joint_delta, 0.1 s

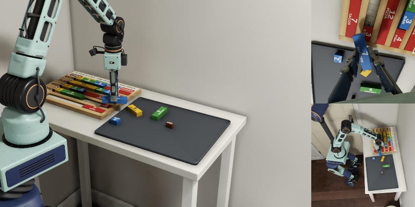R joints -14 25 -1 111 1 44 61, 471 99 83, 0 0 -100, 76 65 0, 25. Torso joints 303. Base. Camera -548 -1069 845, 65 60 -46, 69 -73 1

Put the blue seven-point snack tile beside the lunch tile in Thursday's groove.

R419507484494512498694489 B500500500
